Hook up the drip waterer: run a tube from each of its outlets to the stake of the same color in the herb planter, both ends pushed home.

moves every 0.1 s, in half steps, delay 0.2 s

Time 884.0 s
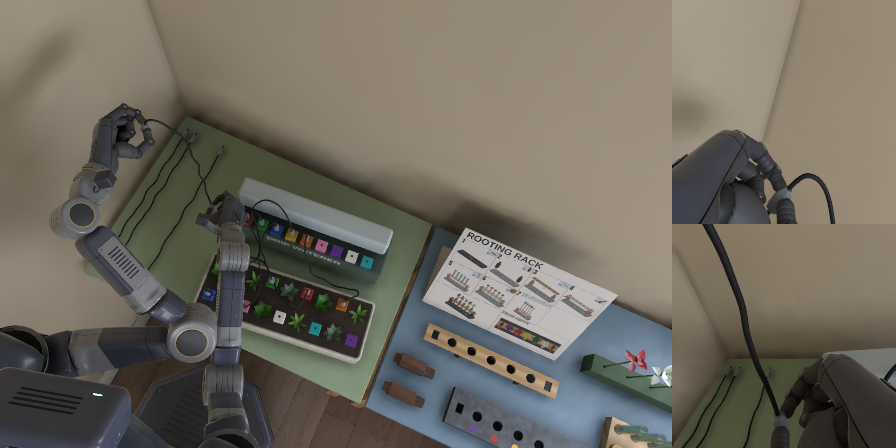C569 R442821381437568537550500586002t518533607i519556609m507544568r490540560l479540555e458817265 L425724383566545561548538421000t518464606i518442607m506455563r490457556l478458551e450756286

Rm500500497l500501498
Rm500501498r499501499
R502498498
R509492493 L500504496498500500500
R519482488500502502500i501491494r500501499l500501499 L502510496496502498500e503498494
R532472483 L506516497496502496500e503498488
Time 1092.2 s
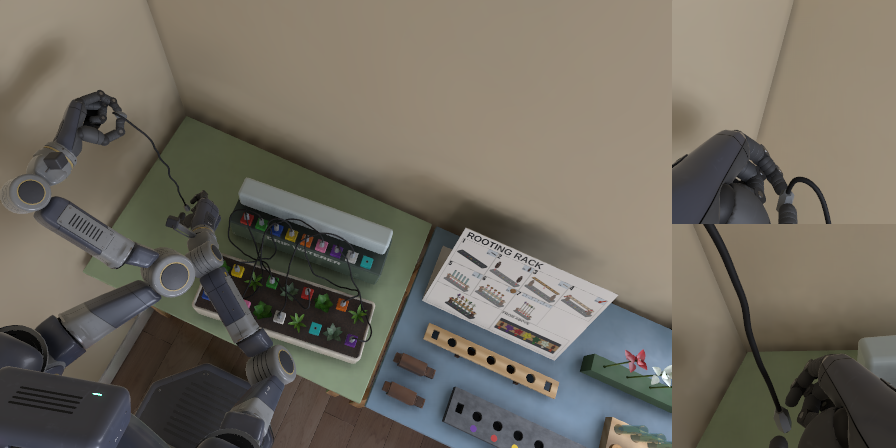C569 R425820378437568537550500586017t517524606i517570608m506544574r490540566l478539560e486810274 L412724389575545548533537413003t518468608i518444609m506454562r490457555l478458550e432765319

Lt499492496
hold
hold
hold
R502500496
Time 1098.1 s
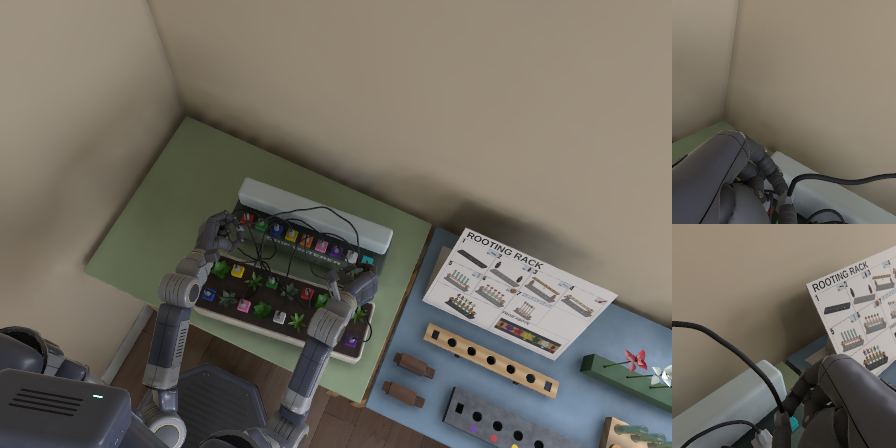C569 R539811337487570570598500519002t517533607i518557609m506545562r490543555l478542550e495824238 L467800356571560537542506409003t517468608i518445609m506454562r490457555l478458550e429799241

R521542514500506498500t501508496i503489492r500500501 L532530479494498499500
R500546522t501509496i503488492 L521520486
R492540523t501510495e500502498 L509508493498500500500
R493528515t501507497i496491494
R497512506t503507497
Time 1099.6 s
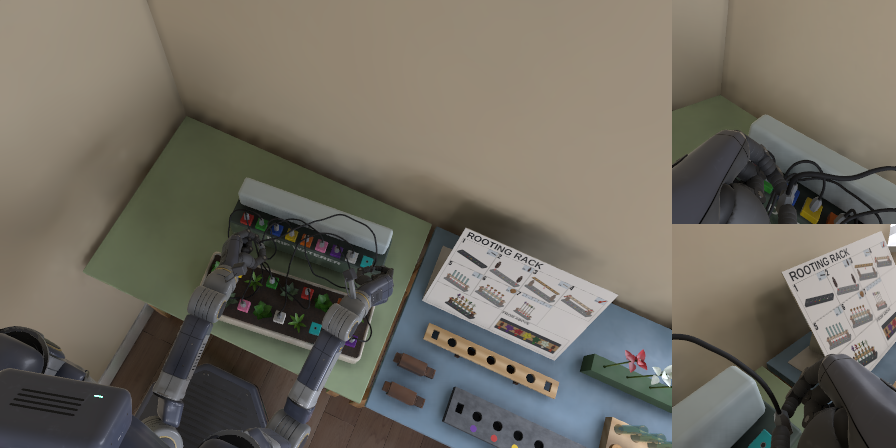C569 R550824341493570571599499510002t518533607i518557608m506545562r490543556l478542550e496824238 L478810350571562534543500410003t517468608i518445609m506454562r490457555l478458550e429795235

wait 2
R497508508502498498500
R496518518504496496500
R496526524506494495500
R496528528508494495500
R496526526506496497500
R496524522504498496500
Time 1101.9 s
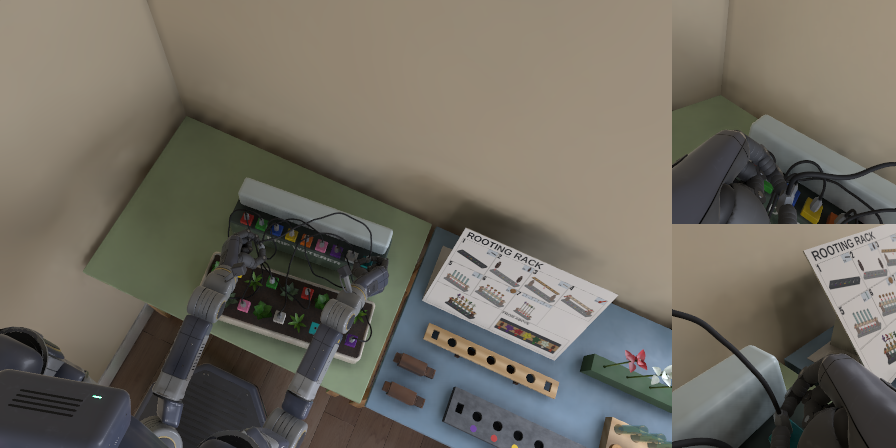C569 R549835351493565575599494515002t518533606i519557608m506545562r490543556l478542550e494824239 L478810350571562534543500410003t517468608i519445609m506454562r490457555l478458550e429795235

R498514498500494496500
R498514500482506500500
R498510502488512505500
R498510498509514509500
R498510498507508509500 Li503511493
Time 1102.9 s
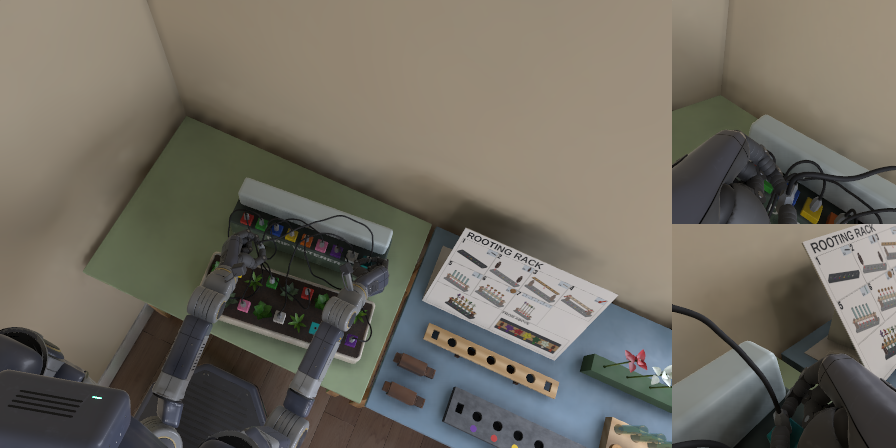C569 R549837351491568573599497515002t518533607i519557608m506545562r490543556l478542550e495824240 L478810350571562534543500410003t517468608i518445609m506454562r490457555l478458550e429795235

R498510500500500500500
hold
hold
hold
hold
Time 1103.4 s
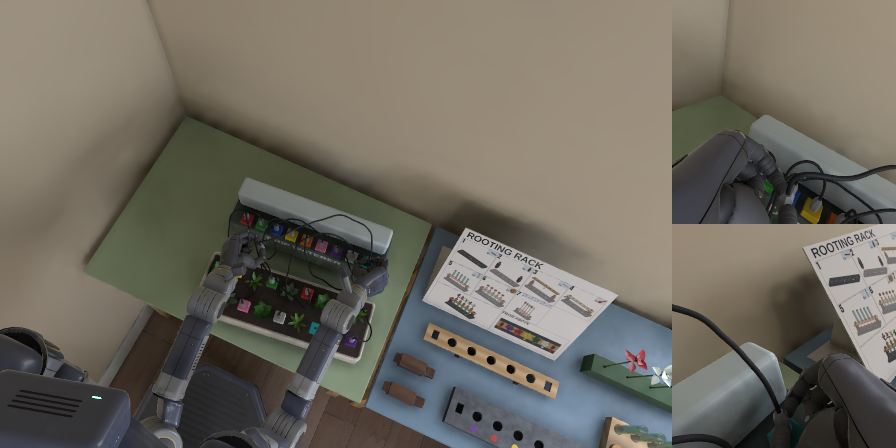C569 R549837351493565575599494515002t518533607i519557608m506545562r490543556l478542550e494824239 L478810350571562534543500410003t517468608i519445609m506454562r490457555l478458550e429795235

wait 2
R498512500506494497500
R496512500511490493500
R498512500494498497500
R498512502480508502500
R498512500496512506500 L498500502
R500512498513512509500
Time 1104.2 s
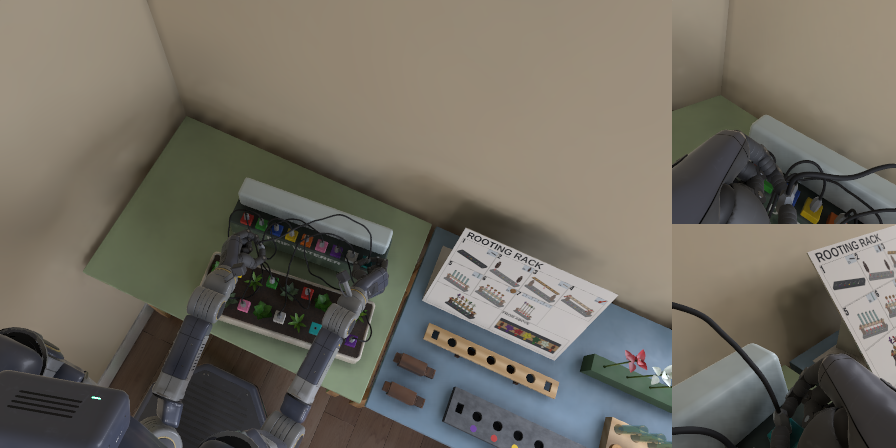C569 R549837350492564576598491518002t518533607i519557608m506545562r490543556l478542550e493825238 L478810350571562534543500410003t517468608i519445609m506454562r490457555l478458550e429795235

R502512498501504510500
R502510500483494507500
R498510500488494499500
R496512498504498494500
R496512498506500495500
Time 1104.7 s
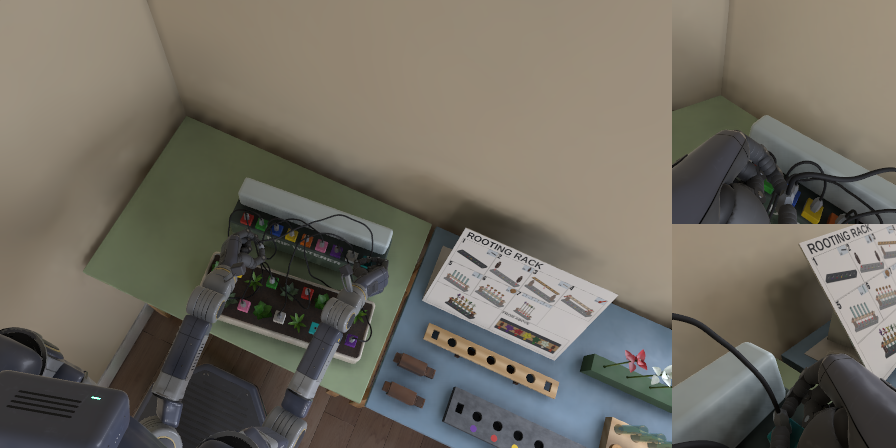C569 R550837351491568573599497515002t519533607i519557608m506545562r490543556l478542550e495824240 L478810350571562534543500410003t517468608i519445609m506454562r490457555l478458550e429795235

R498512498502500498500
hold
hold
R498510500t500518489i504482488
R498508500t500507496i502492496
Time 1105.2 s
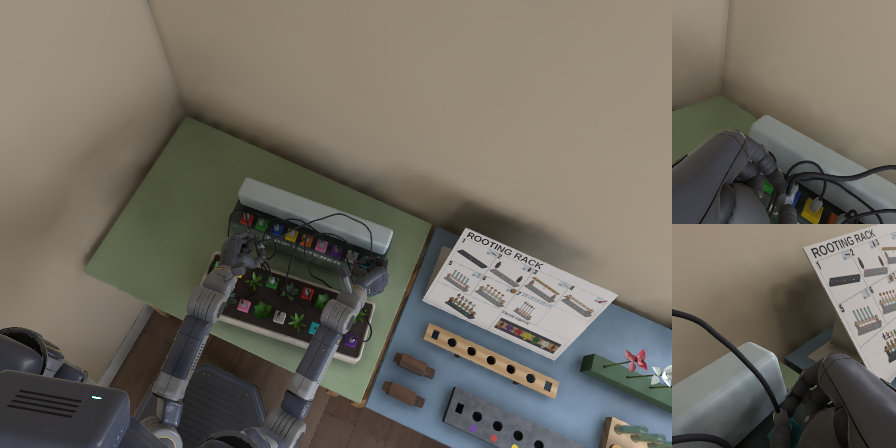C569 R549837351493565576599494515002t519533607i519557608m506545562r490543556l478542550e493825239 L478810350571562534543500410003t517468608i519445609m506454562r490457555l478458550e429795235

R498504500t500499500i500501500
R498500500t500498500i500502500
R498488500t499496500i499504500
R498474500e514494501
R496464500t500497500
R496466500t500501500i499503500m500499505r500500503l500499501
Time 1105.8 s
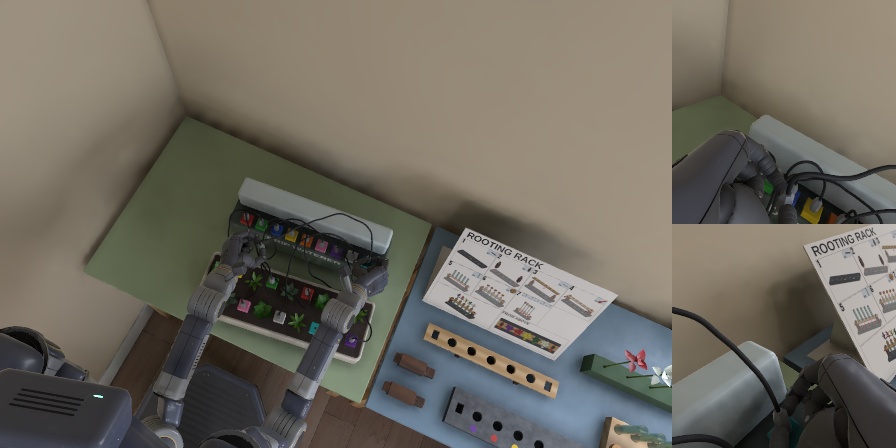C569 R549836351492566575599494515006t519531607i519559608m506545562r490543556l478542550e494825239 L478810350571562534543500410003t517468608i519445609m506454562r490457555l478458550e429795235

R496480500m500498507r500500504l501498505
R498492500t499502500m500498508r500499503l500498504
Rm500500506r500498506l501498506
Rm500501505r500499504
Rt500503500i501497500r500498505l501500505
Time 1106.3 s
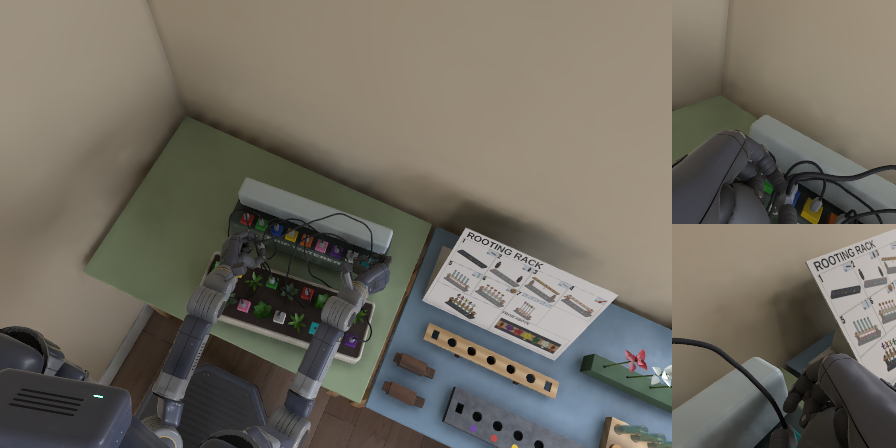C569 R549830351493566575599494515007t518530607i518563608m506543569r490543560l478540554e496824240 L478810350571562534543500410003t517468608i519445609m506454562r490457555l478458550e429795235

Rt500505500i501495500r500499503
Ri501495500
Ri500495500
Ri500495500
Rt500501500i500495500
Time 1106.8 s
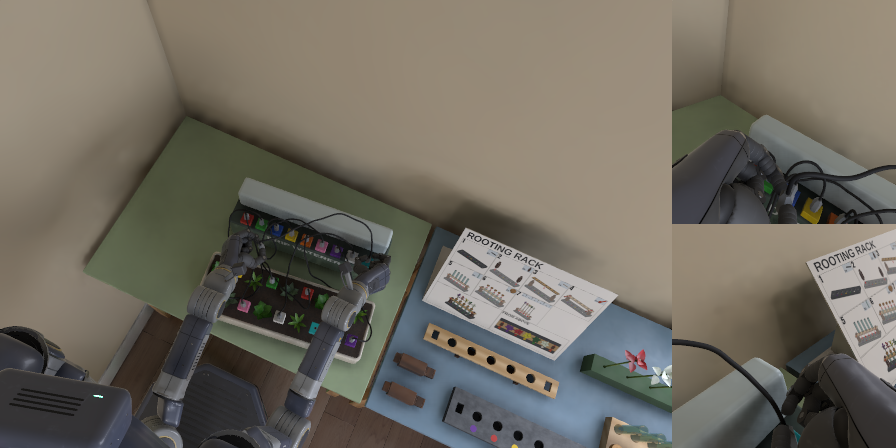C569 R549830351493566575599494515002t518535607i519559608m506544574r490540566l479539560e496823240 L478810350571562534543500410003t517468608i519445609m506454562r490457555l478458550e429795235

Rt500502500i501495500
Rt500503500i501495499
Rt500503500i501495499
Rt500505499i501495498
Rt500505499i501495498
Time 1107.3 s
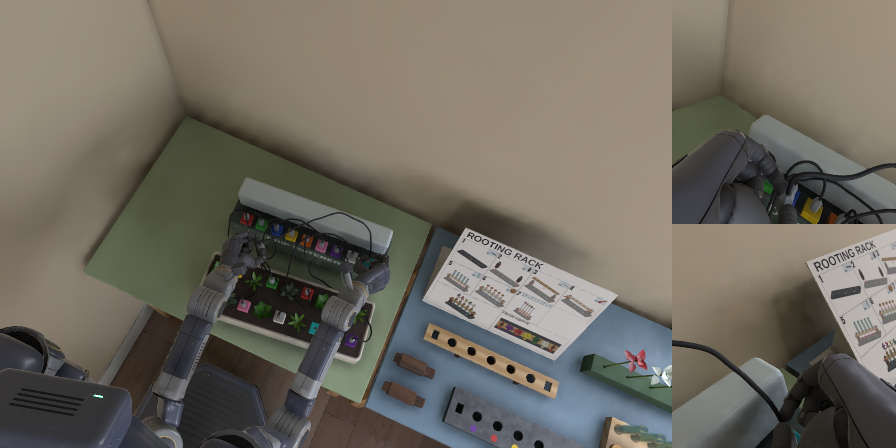C569 R549830351493566575599494515000t518537607i519553609m506544574r490540566l479539560e496823240 L478810350571562534543500410003t517468608i519445609m506454562r490457555l478458550e429795235

Rt500504497i500495497l500500499
R498500500t502516490i503485489m500500498r500500498l500500498
R498504500t504525480i506477479m500500497r500500497l500500497
R498510498t505529476i507474475m500500497
R498516498500490500500t505528477m500500497r500500497l501501497
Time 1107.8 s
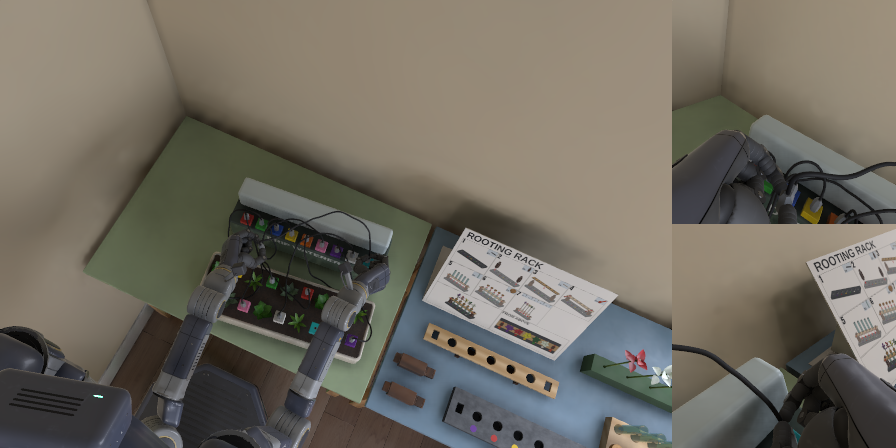C569 R549830351493566575599494515000t518538607i519552609m506544573r490540566l479539559e496823240 L478810350571562534543500410003t517468608i519445609m506454562r490457555l478458550e429795235

R500520496498482500500t505527478m500500497r500500497
R500526496498494500500t505527479i507475477m500500497l501501498
R498534496498512502500m500500497r500500497l500500498
R494538497496522502500m500500497l500500498
R494540497496526502500t504526480i506475478m500500497r500501497l500500498
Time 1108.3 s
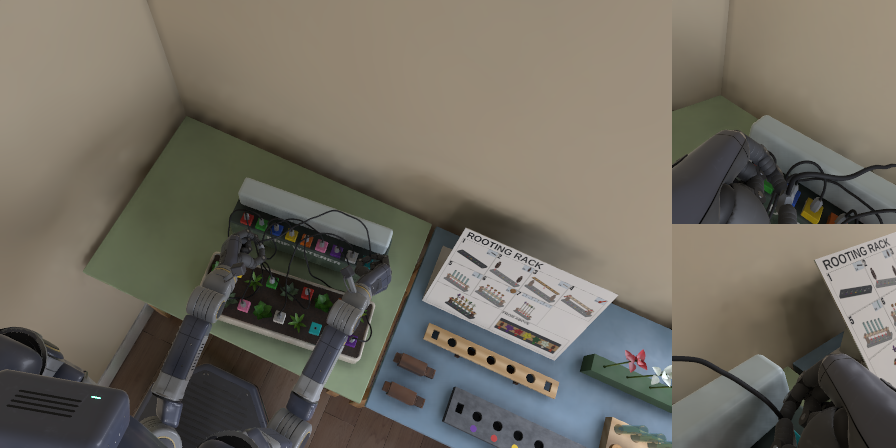C569 R550831351489565575597493521000t518540605i519552607m507544569r490540561l479540555e497823239 L478810350571562534543500410003t517468608i519445609m506454562r490457555l478458550e429795235

R494540497496510504500m500500497l500501498
R500536498496488504500l500501498
R502530496496478504500m500501498r499501498
R500526496496476502500
R500524496496492502500r500501499
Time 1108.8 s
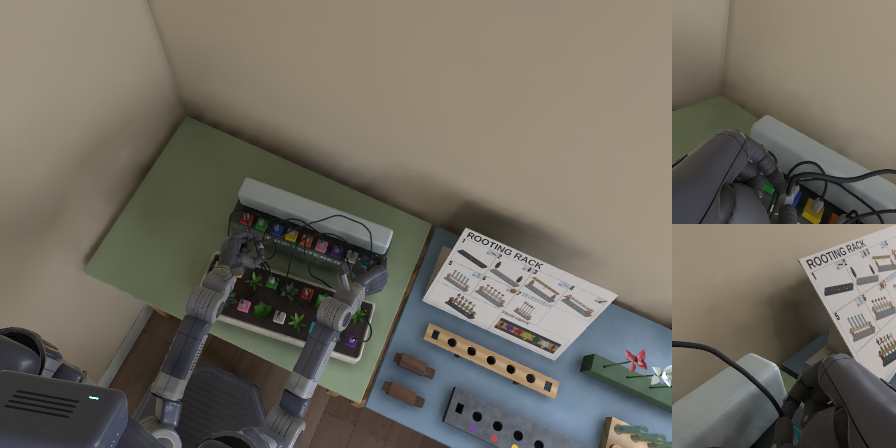C569 R549833351495564576599493513000t519540604i520551607m507544564r490541557l478541552e494824240 L477810350571562534543500410003t517468608i519445609m506454562r490457555l478458550e429795235

R500522498496512502500r500502499
R500520498496514502500
hold
R500520498498502502500
hold
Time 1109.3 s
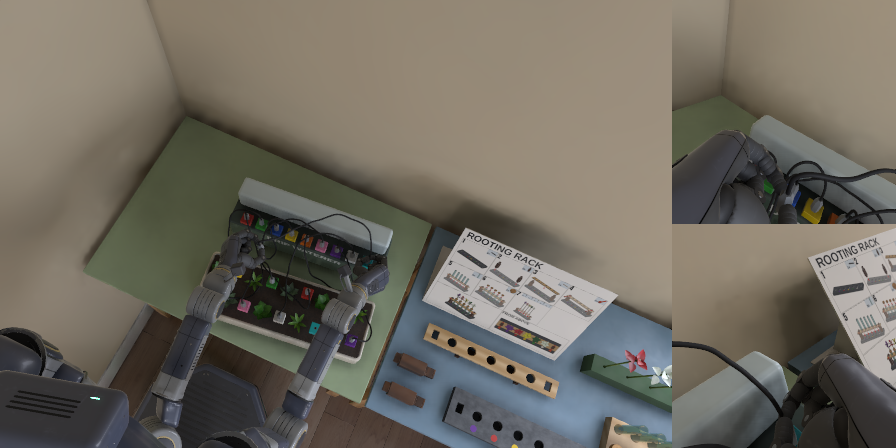C569 R549833351492565576598493516000t519540605i520551607m507545563r490543556l478541551e495824239 L477810350571562534543500410003t517468608i519445609m506454562r490457555l478458550e429795235

Lt501490494
R500516496t503520486i505481484m500500501r500499502l500500501 Lt501489493i502512492
R500510496t501506497i501496495m500499506r500498504l501498503
R500504498t499492502i498511500m500499510r500498508l501497505
R500498496t499487502i498515501r500499505l501498506
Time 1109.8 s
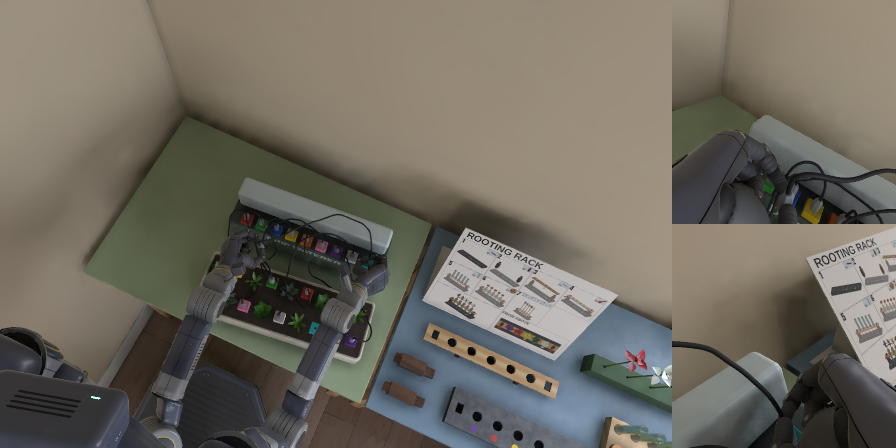C569 R549833351493565576599493516000t519540605i519551607m507545563r490543557l478541552e494824239 L478810350571562534543500410003t518467608i521445609m506454562r490457555l478458550e429795235

R501496486t498485503i497516502
R500492478t498488503i499508501m499500502r500500502l500500503
R499484468t500498500i500501500r500500502
R502476458m500500501r500500502
R502466450t500503499r500500502 Lt502490494i498512492
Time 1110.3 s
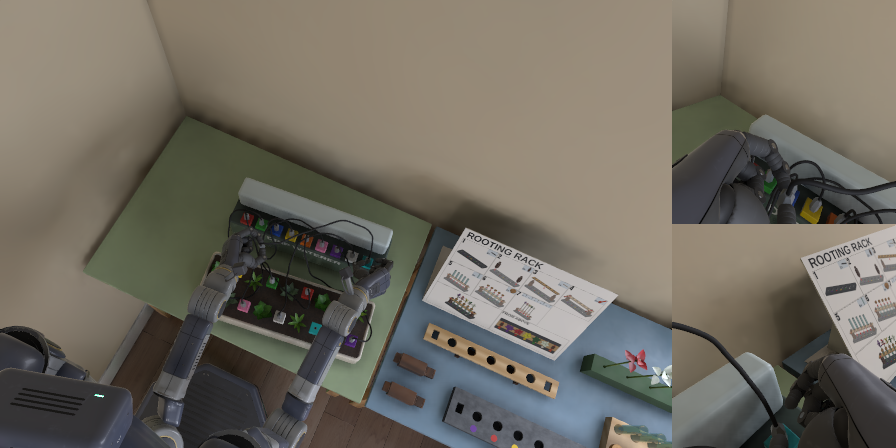C569 R550831347493566575599494515015t517525608i517567608m506544573r490541564l479539559e493825237 L478810350571562534543500410002t517467607i523445609m506454562r490457555l478458550e429795235

R503456446
R501468462t500501500r500499501 Le491518507
R499486486 Le476544520
Le465560531
Le461560539
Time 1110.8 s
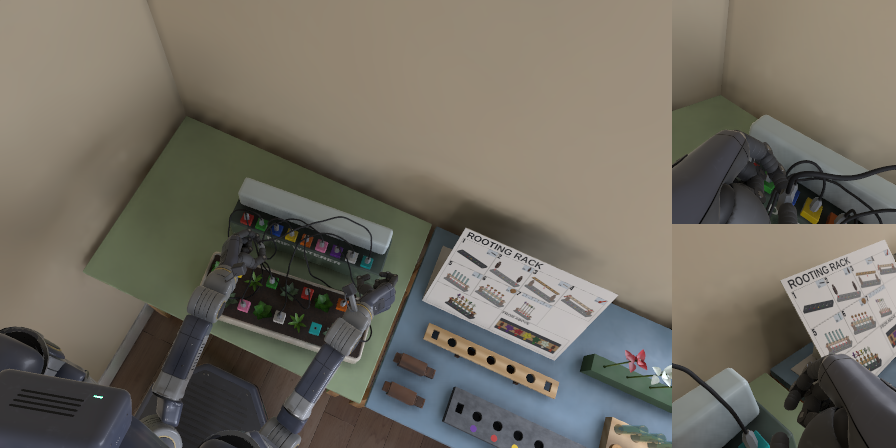C569 R551824336493566575599494515012t517528607i518566608m506544574r490540566l479539559e490826233 L478810350571562534543500410003t518467607i520444609m506454562r490457555l478458550e428796236

Le460556541
L498498498e462550543
Le464546545
Le464540547
Le466534545
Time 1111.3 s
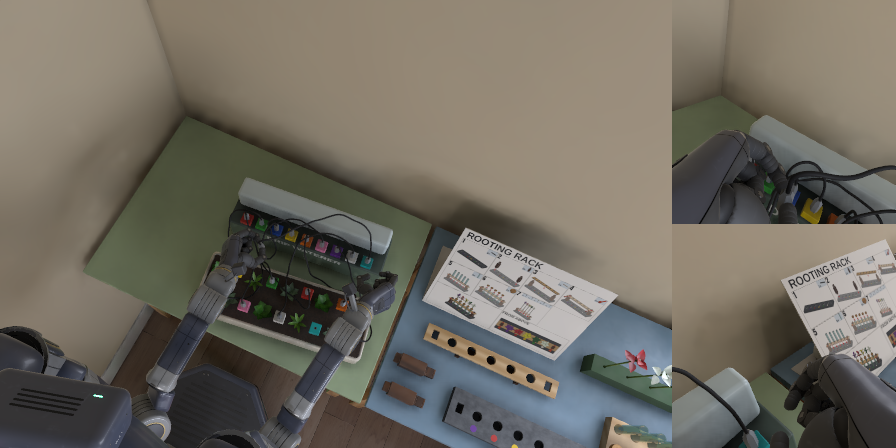C569 R551824337492566575599494515012t517528607i518566608m506544574r490540566l479539559e490826234 L478810350571562534543500410003t518467607i520444609m506454562r490457555l478458550e418811246

Le468528545
Lt502490494e470524544
Le472520542
Le476518540
R498498498 Le479514536
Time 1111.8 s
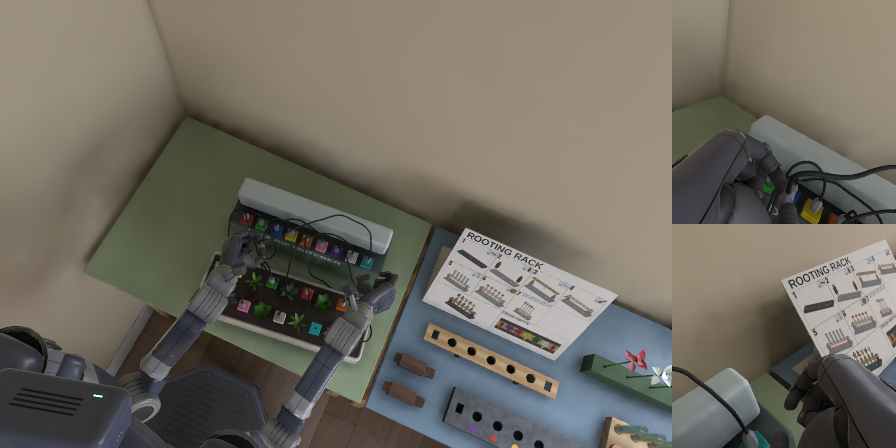C569 R551824337492566575599494515012t517528607i518566608m506544574r490540566l479539559e490826233 L478810350571562534543500410003t519467607i520444609m506454562r490457555l478458550e408820258

R500478478 L505500490
R504450448 L516502479496502500500
R518440429498502502500 L529502466492504499500
R536442427e525494492 L536502457490504501500
R554450432498502502500e541490493 L545506448490504503500
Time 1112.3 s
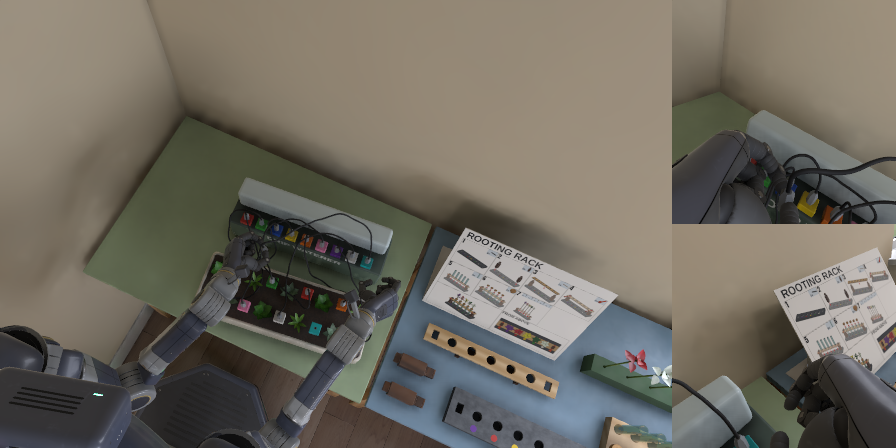C569 R552817329493566575599494515012t517528607i518566608m506544574r490540566l479539559e489826232 L481810347571562532542498410003t519467607i520444609m506454562r490457555l478458550e405823264

R566460437496502502500 L552508436488504505500
R569462440496502504500 L553506422488502505500
R567460440496502504500 L548506410487500507500
R565462441496504502500 L540504403491496509500
R561464445496504502500 L531500398495492510500
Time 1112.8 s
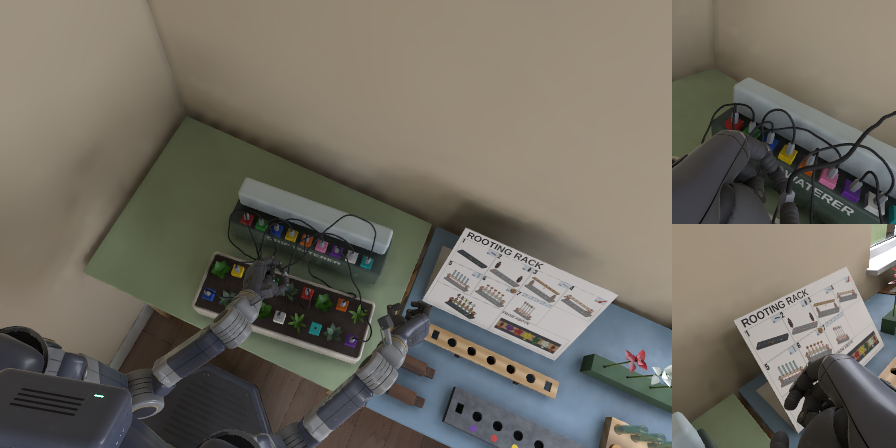C569 R569805312492568573599497513012t517528607i518566608m506544574r490540566l479539559e499824231 L494812330570568523540489409003t519467607i520444609m506454562r490457555l478458550e412819261

R554468452 L519494395503486510500
R546472458498502502500 L507488394509482509500
R539476463498502502500 L504496410514480505500t500488493i501514491
R531480471 L504510432514482501500t501486492i502516490
R520486482498502500500 L509528465510488499500t501484491i502517489
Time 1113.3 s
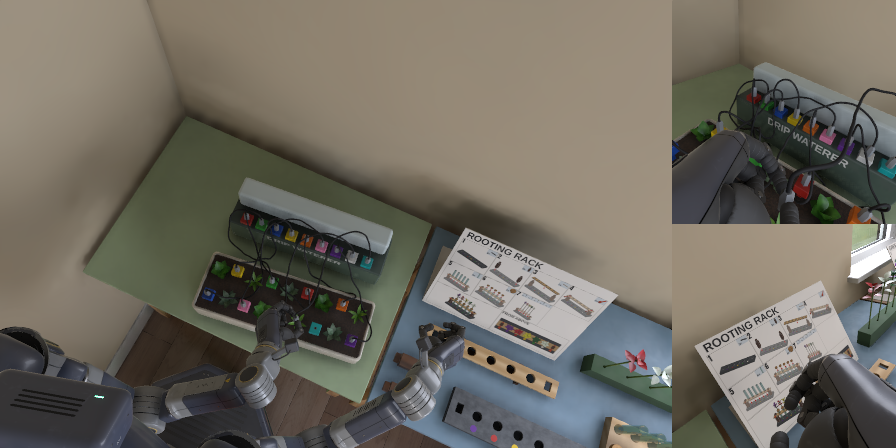C569 R585797298493570571599500511012t517528607i518566608m506544574r490540566l479539559e512817230 L500812302561573532552495415003t520467607i520444609m506454562r490457555l478458550e417814252

L516542495t500489494i501513492
L517546513i502512493
L515538513500500500500i502512492
L507522507
hold
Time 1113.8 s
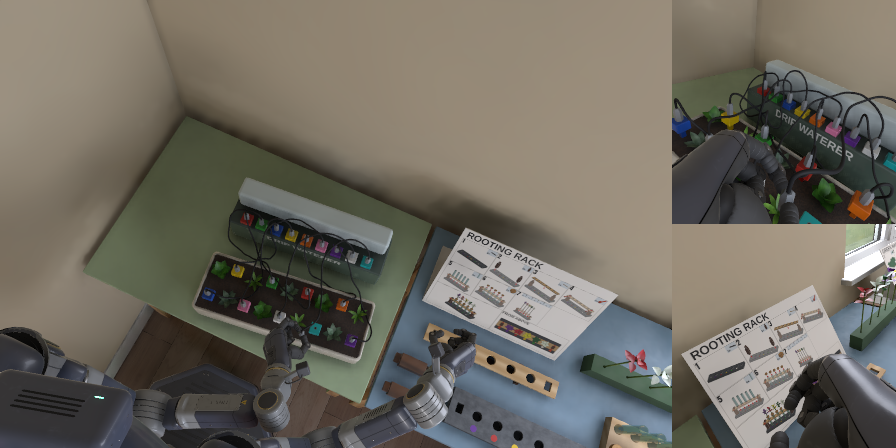C569 R589795295493571570600500510012t517528607i518566608m506544574r490540566l479539559e516814230 L504821298558571541558500419003t519467608i520445609m506454562r490457555l478458550e418813250

L498500498
hold
hold
hold
hold
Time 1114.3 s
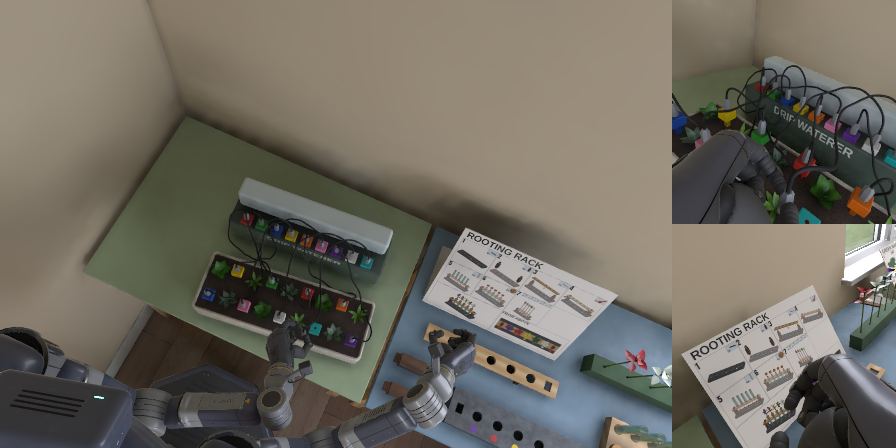C569 R588795295493571570600500510012t517528607i518566608m506544574r490540566l479539559e516814230 L505823298558570541558500419003t519468608i518444609m506454562r490457555l478458550e418813250

hold
L504508504502502502500
L513518511504506504500
L519524516506508504500
L523526518506508504500
L521526518504506502500
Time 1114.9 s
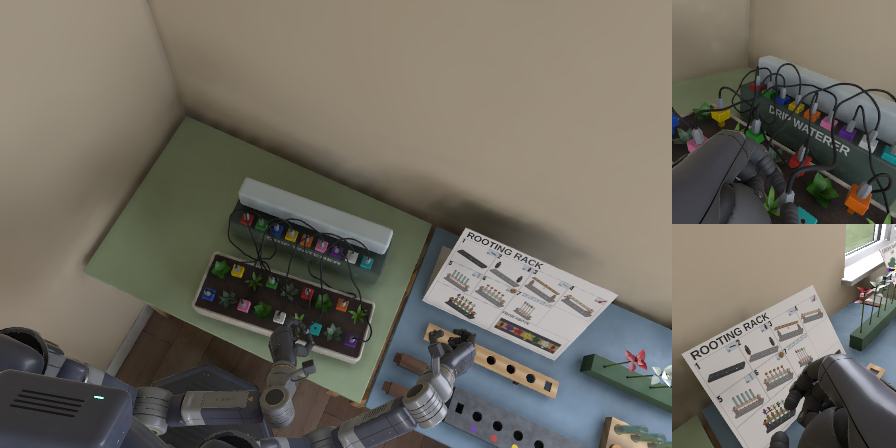C569 R588795295493571570600500510012t517528607i518566608m506544574r490540566l479539559e516814230 L508826300557571541556503417003t519468608i518444609m506454562r490457555l478458550e419813251

L517524513
L511520509500502500500
L507514507
L504512504500500500500
L500512500
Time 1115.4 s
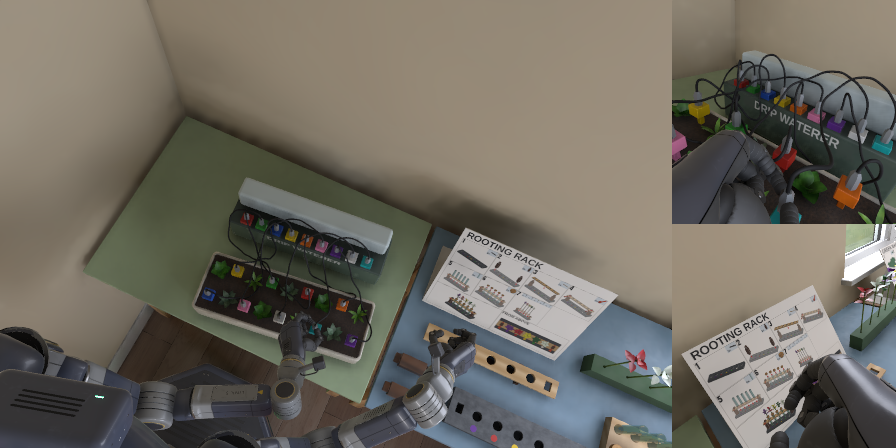C569 R589795295493571570600500510012t517528607i518566608m506544574r490540566l479539559e516814230 L513833304557571541553506415003t519468608i518444609m506454562r490457555l478458550e421812254

L498508498t499489493
L496504498
L496504500t499488493i503514492
Lt499486492i503516490
Lt500484490i504517488
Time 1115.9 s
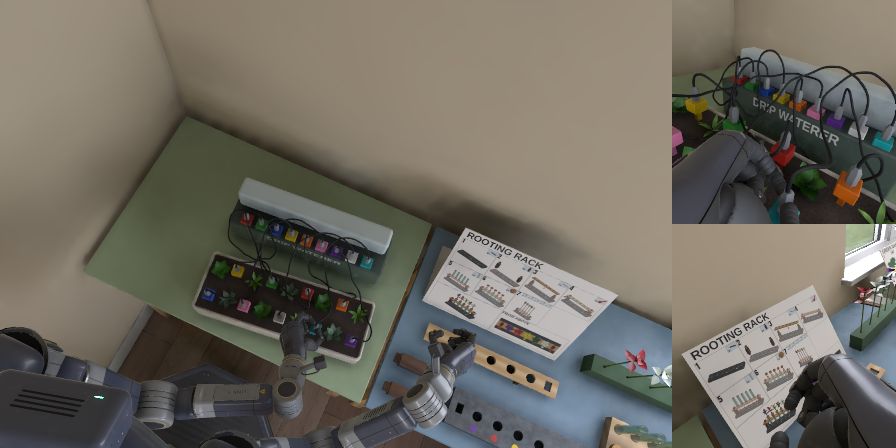C569 R588795295493571570600500510012t517528607i518566608m506544574r490540566l479539559e516814230 L513835304557571541553506415003t519468608i518444609m506454562r490457555l478458550e421812255

Lt500482488i504519486
Lt500479486i504521484
L496504500t500478485i505522483
L496508500
L498510500494496503500
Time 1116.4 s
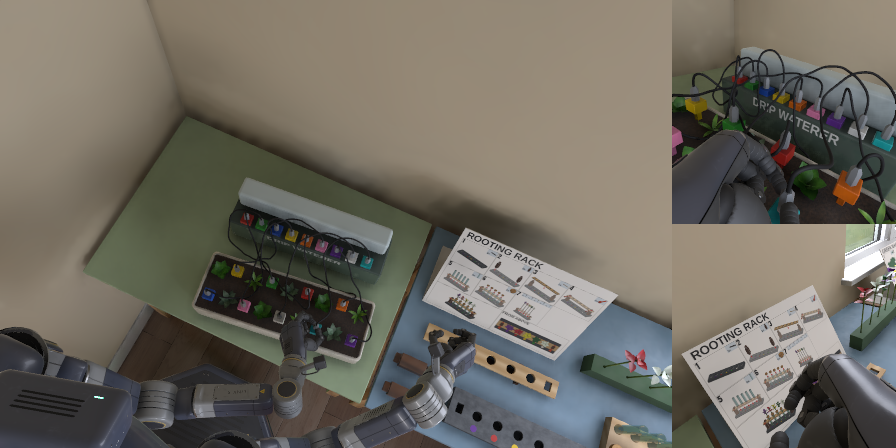C569 R588795295493571570600500510012t517528607i518566608m506544574r490540566l479539559e516814230 L513835304557571541553506415003t519467608i519444609m506454562r490457555l478458550e421812255

L498512502488490505500
L496512502496496498500
L494514499511506489500
L496512498510512497500
L500508500499514516500
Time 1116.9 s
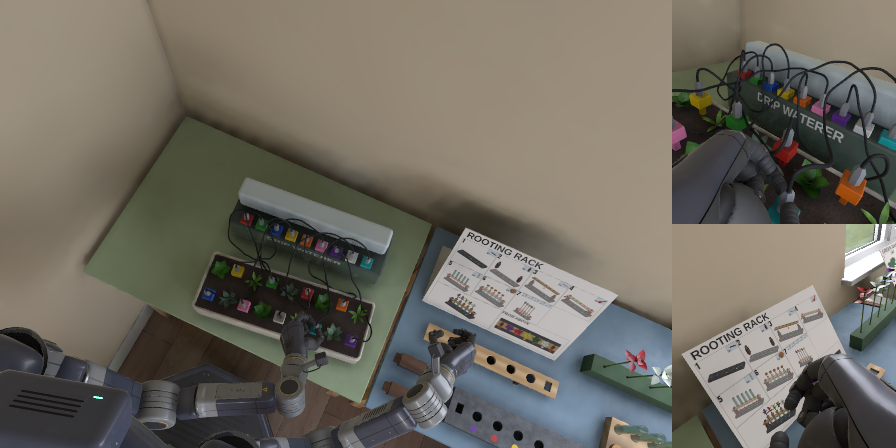C569 R588795295493571570600500510012t517528607i518566608m506544574r490540566l479539559e516814230 L513836304557571540555503417003t520467608i519444609m506454562r490457555l478458550e423810255

L500508500501506512500
L496510496512494495500
R498498498 L494510496509492491500
L496510500494496499500
L498510502490498503500
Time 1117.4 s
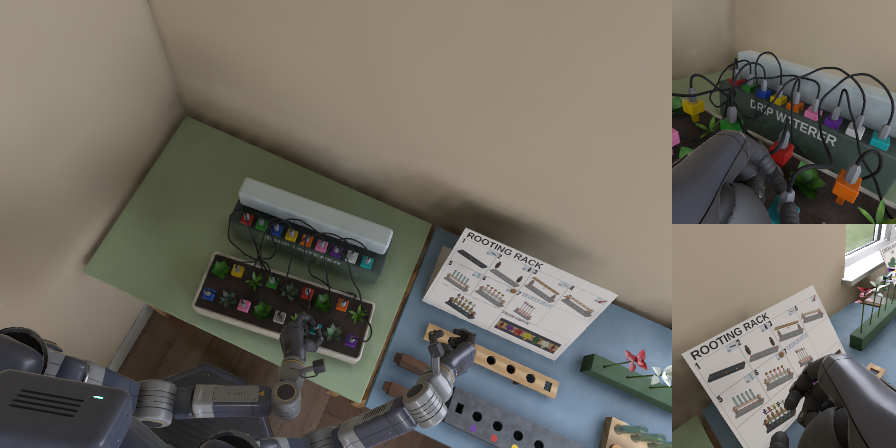C569 R588795295493571570600500510012t517528607i518566608m506544574r490540566l479539559e516814230 L514836304559568544552510415003t520467608i519444609m506454562r490457555l478458550e421813255

L498510502494500503500
hold
hold
L498510500492494503500
L498512498488490505500
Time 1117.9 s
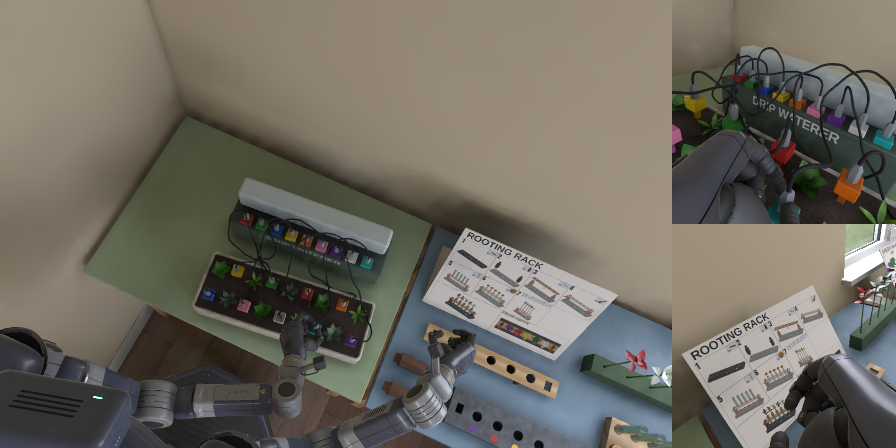C569 R588795295493571570600500510012t517528607i518566608m506544574r490540566l479539559e516814230 L514836304558571541553506415003t520467608i519444609m506454562r490457555l478458550e421812255

L496514498500498496500
L494514497513508489500
L496512498506514503500
L498510500496512518500e502496496
L498512500503502508500
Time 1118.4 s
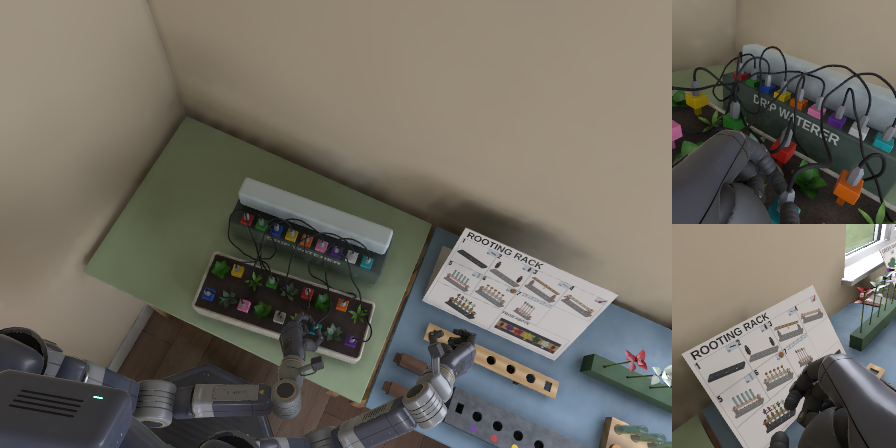C569 R588795295493571570600500510012t517528607i518566608m506544574r490540566l479539559e516814230 L513836304560568541553505415003t520467608i519444609m506454562r490457555l478458550e421813255

L494512497515494491500
L494512497505494492500t498478485
L496512500490496501500
L498510502490498505500
hold
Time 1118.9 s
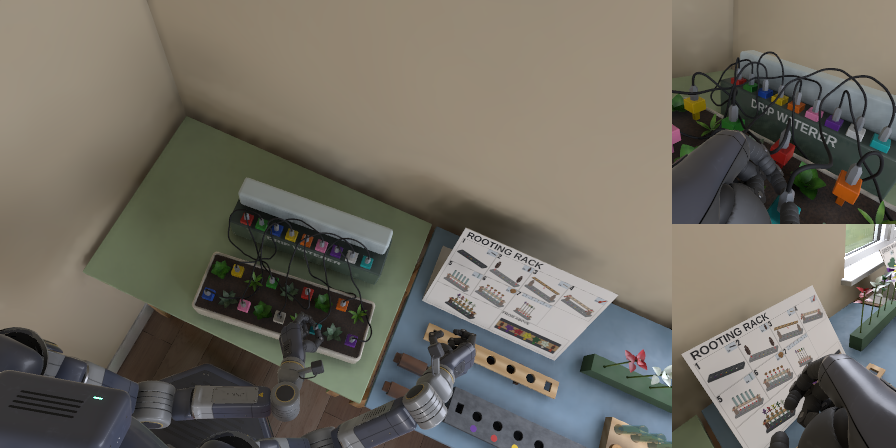C569 R588795295493571570600500510012t517528607i518566608m506544574r490540566l479539559e516814230 L513836304559569543552508415003t520467608i519444609m506454562r490457555l478458550e420813255

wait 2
L496510500t498483490i504518488
L496508500t499494497i501507497
L496506500t500501500i500499500
L496502500t500502500i500498500
L498492500t500504500i500496500
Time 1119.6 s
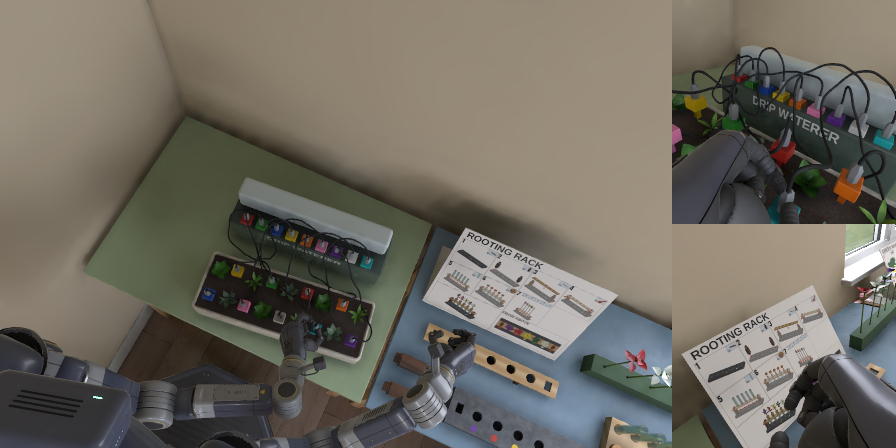C569 R588795295493571570600500510012t517528607i518566608m506544574r490540566l479539559e516814230 L514836304558571541553506415003t519467608i518444609m506454562r490457555l478458550e421812255

L500478500t500505500i500496500
L500470500t499504499i499494499m500501505r500502504l500502504
L500474502t498499499i499496499m500501506r500501503l500501503
L500484500t498497499m500502508r500502507l501502506
L498494500m500501507r500501504l501501502
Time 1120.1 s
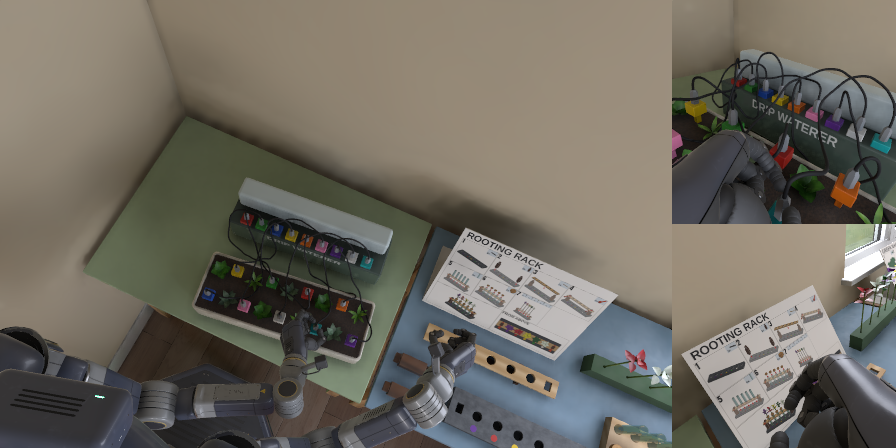C569 R588795295493571570600500510012t517528607i518566608m506544574r490540566l479539559e516814230 L514833304557571541553506415011t520473607i518439608m506455563r490458556l478459551e422811254

Ll501502503
Lt500499500r500500502l501501503
Lt500496500i501504500m500500502r500500504l500500504
Lt500495500i501505500
hold
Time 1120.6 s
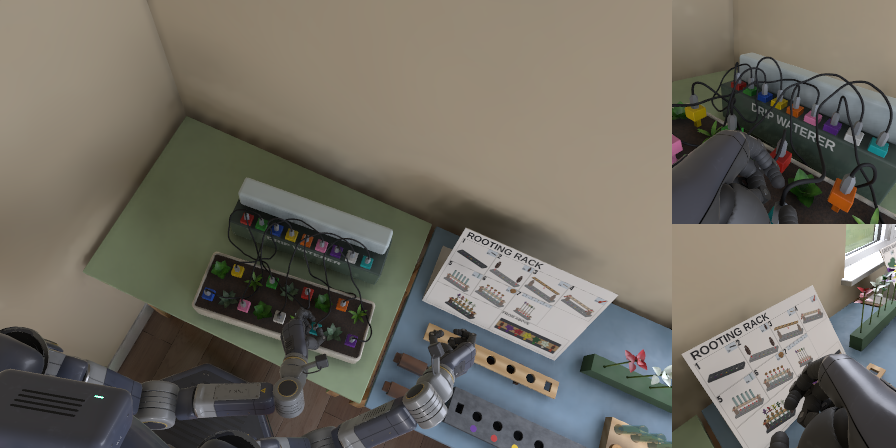C569 R588795295493571570600500510012t517528607i518566608m506544574r490540566l479539559e516814230 L514831305557571541553506415008t518470606i518436608m506457573r490460562l479461557e423811254

L498498500i500505500
Li500505500
Lt500499500i501505500l501500500
Lt500498500i501505500
Lt500497500i501505500
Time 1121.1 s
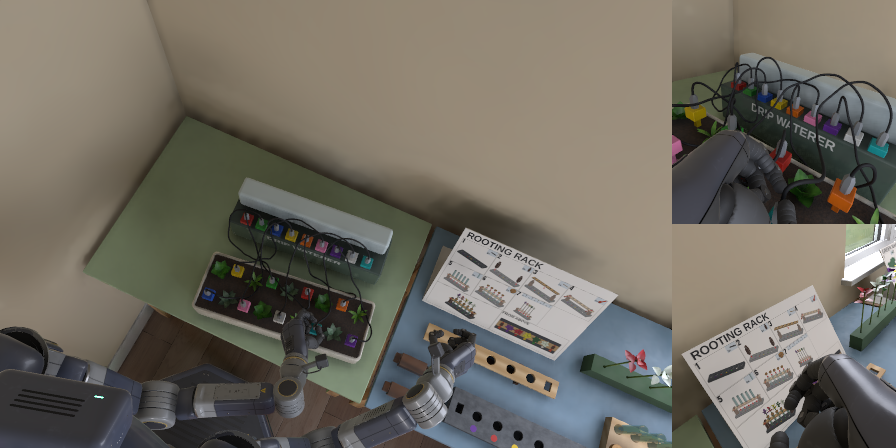C569 R588795295493571570600500510012t517528607i518566608m506544574r490540566l479539559e516814230 L514831305557571541553506415000t518465607i518443608m506457574r490460566l478461560e423811254

Lt500496500i500505499
Lt500495499i501505498
Lt500495496i501506496
Lt502483489i504516488m500500497r500500498l500500498
Lt504474480i506524479r500500497
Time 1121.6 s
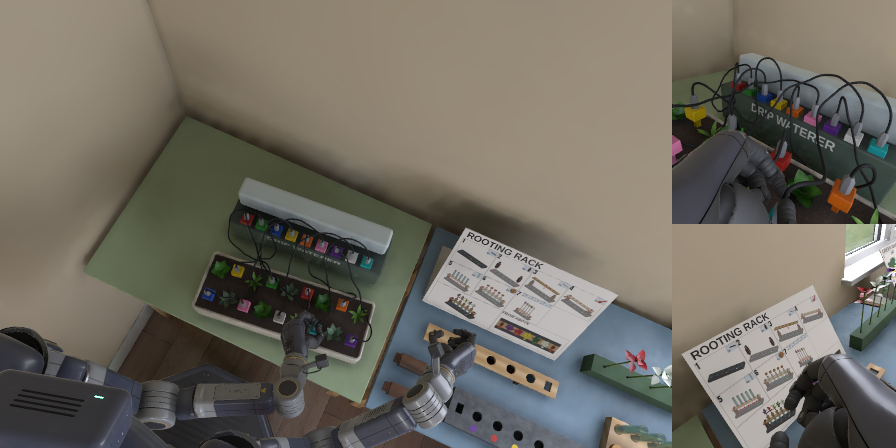C569 R588795295493571570600500510012t517528607i518566608m506544574r490540566l479539559e516814230 L514831305557571541553506415000t518464608i519447609m506457574r490460566l479461560e423811254

Lt504471477i506526476m500500497l501500497
Lt504472478m500500497r500500497
Lt504473479i506525478m500500497r500500497l501499497
Lm500500497
Lm500500497r500500497l500500498
